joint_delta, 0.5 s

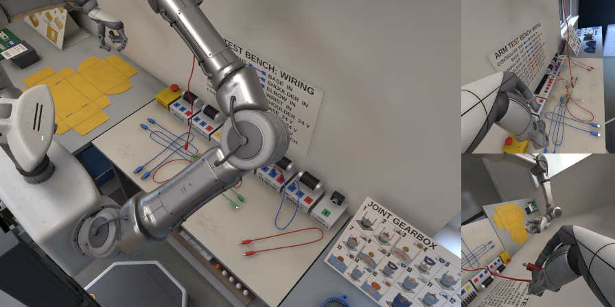R joints 125 58 -67 99 128 -64 -32, 535 14 1512, 46 10 -88, -22 98 0, 0, tips 18 40 122, 19 62 124, 7 49 66, -11 48 59. L joints 93 100 -99 87 -32 71 133, 522 420 1242, -25 -23 -94, -68 74 0, 10, tips 17 -32 122, 18 -70 123, 7 -47 80, -11 -43 71. Torso joints 799. Base. Camera 8 -637 2058, 45 42 -79, 68 -73 0

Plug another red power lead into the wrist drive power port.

R488508494530489522508500t499515492i502487494m500500501r500500501 L500500500500500500501501t500500500i500500500m500500499r500500500 B500500500
